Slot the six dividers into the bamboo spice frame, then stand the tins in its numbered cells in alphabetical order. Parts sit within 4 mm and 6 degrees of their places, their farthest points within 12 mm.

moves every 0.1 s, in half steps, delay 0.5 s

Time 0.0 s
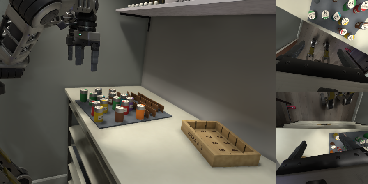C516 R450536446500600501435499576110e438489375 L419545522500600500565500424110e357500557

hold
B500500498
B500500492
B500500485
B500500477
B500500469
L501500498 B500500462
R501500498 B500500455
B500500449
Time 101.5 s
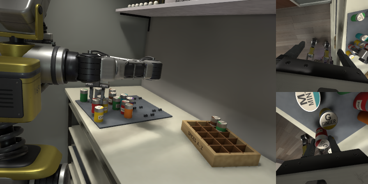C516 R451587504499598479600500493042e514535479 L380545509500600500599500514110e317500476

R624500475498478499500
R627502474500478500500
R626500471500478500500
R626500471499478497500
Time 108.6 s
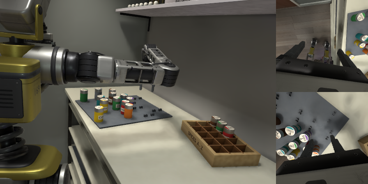C516 R508575534504599511596499471055e525537460 L380545509500600500599500514110e317501476

R407520574510534494500
R414524569508532493500
R431530557507526495500
R449532544506520496500
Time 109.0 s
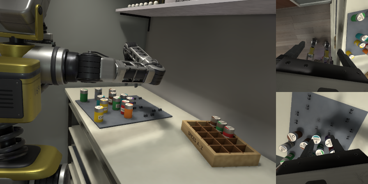C516 R487576552511598516584500445055e511541481 L380545509500600500599500514110e317501476

R470528525503512499500
R486522511
R496514503500502500500
hold
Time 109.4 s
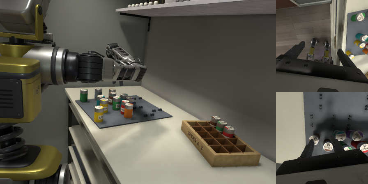C516 R468581567519597517568499427055e492543495 L380545509500600500599500514110e317501476

hold
hold
R502522501
R502542501
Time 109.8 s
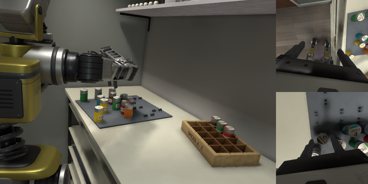C516 R464586570521596517564500423055e487544498 L380545509500600500599500514110e317501476

R502546501
R500534500
R500518500
R500506500
hold
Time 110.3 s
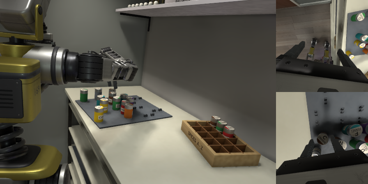C516 R464589570521596517564500423055e487546498 L380545509500600500599500514110e317501476

hold
R500500500500500500483
hold
hold
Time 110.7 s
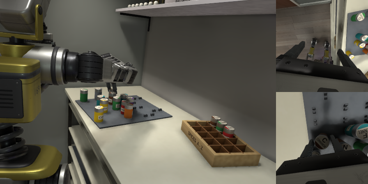C516 R464595570521596517564500423055e487548497 L380545509500600500599500514110e317501476

hold
R500496500
R500482500500500500494
R500462500
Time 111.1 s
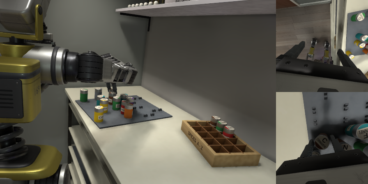C516 R464595570521596517564500423043e487549497 L380545509500600500599500514110e317501476

R500430500
R504406496
R529406472500496500500
R560424447500492500500
R582454429500492500500
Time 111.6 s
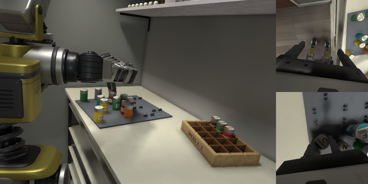C516 R464593570521596517564500423042e487547498 L380545509500600500599500514110e317501476

R591478420500490500500
R596494416498490499500
R597500414498490499500
R597502414497490501500
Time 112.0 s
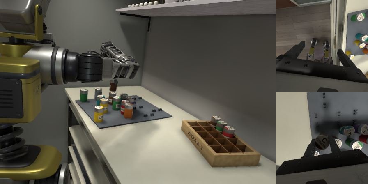C516 R468574566521596518565500424042e495540495 L380545509500600500599500514110e317501476

R596502416497490501500
R596500416498488499500
R596500416500488500500
R596500416500490500500
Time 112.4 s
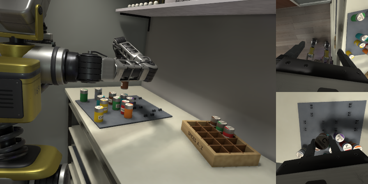C516 R488569549520596520571500429042e515539476 L380545509500600500599500514110e317501476

R596500416500490500500
R595500418500490500500e508462386
R595500418500490500500
R596500416498490499500
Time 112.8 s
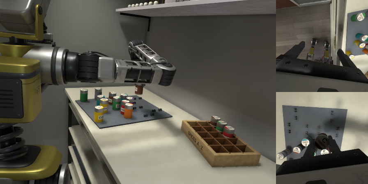C516 R510569531518596521577500436042e528534451 L380545509500600500599500514110e317501476

R596498416498490499500
R595498418500490500500
R596500416500490500500e484498438
R596500416498490499500
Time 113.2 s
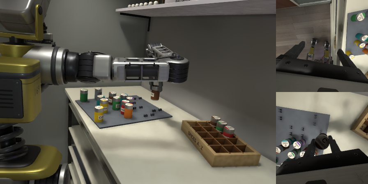C516 R531570513516596523581500442042e530525426 L380545509500600500599500514110e317501476

R595500418498490499500
R595500418500490500500
R595500418500488500500
R595502418498488499500e498514495
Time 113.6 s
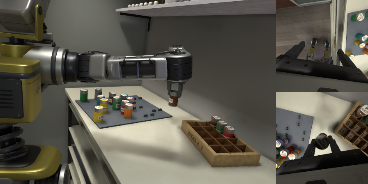C516 R552569494514596524586500448042e527522409 L380545509500600500599500514110e317501476

R595502418499490497500e508514511
R593502421501490498500e513514524
R589502426498490499500
R574504436498492499500
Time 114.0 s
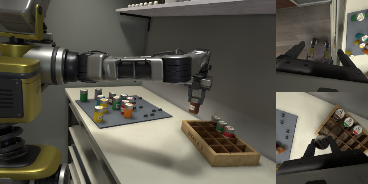C516 R573570476512596525589501455042e525522403 L380545509500600500599500514110e317501476

R558504451499494497500
R540504469499494497500
R522504482
R510504494
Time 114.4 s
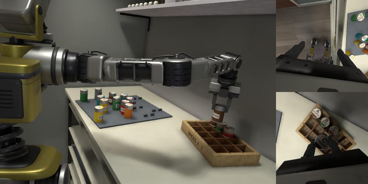C516 R591570460510596526592501461042e526525405 L380545509500600500599500514110e317501476

hold
hold
hold
hold
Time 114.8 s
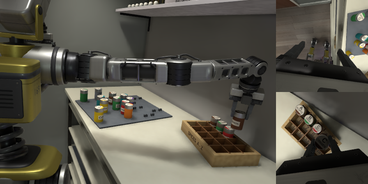C516 R604571448509596526594500466042e529526417 L380545509500600500599500514110e317501476

R500518500
R502538501500502500500
R502556501
R500564500
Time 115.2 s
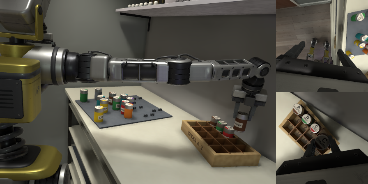C516 R605572447510596526594500467042e530526419 L380545509500600500599500514110e317501476

R500562500
R500554500
R500542500
R498532499
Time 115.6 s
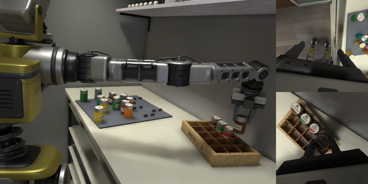C516 R606576447510596526594500466042e530528419 L380545509500600500599500514110e317501476

R500520500
R500512500
hold
hold
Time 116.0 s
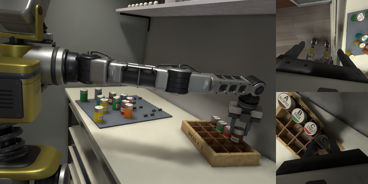C516 R606589447510596526594500466042e530534418 L380545509500600500599500514110e317501476

hold
hold
hold
hold
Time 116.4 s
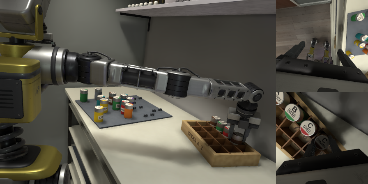C516 R606594447510596526594499466042e530536418 L380545509500600500599500514110e317501476

hold
R500502500500500500513
hold
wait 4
R500482500
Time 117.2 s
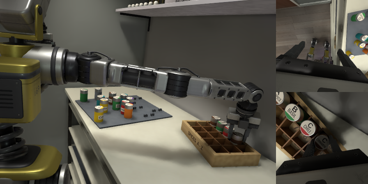C516 R606594447510596526594500466055e530536418 L380545509500600500599500514110e317501476

R500460500
R493430501499502502500
R485412504497502501500
R464432509495504502500
R443466516494506504500
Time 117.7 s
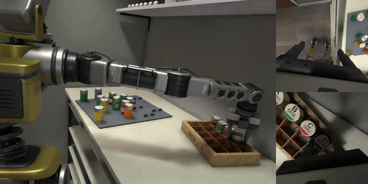C516 R606593447510596526594499466055e530536418 L380545509500600500599500514110e317501476

R433484518494508504500
R420490521493510505500e477484444
R395496526490512506500e474484445
R377500530487514507500e476478454
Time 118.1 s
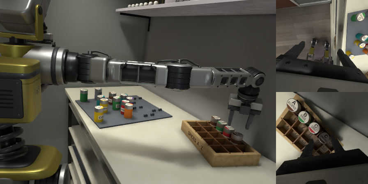C516 R602577448510597523593500464055e528527412 L380545509500600500599500514110e317501476

R371500534487514509500e477472466
R371502534487514509500e485476481
R371502534487514509500e492480494
R371502534486514511500e498482504
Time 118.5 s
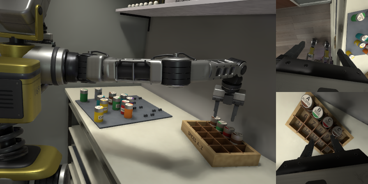C516 R584575453508598517590500457055e523523399 L380545509500600500599500514110e317501476

R371502534487516512500e504484515
R370502536487516512500e510486525
R369500535487514512500e516492535
R370500536487514512500e522500545
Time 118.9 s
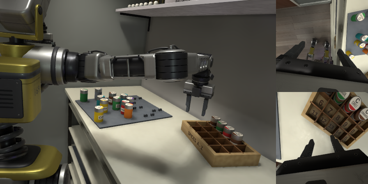C516 R556575461504600506585499448055e519517394 L380545509500600500599500514110e317501476

R370500536487514512500e527506558
R370502536489514513500e529512568
R370502536489516513500e530522582
R369504538489516513500
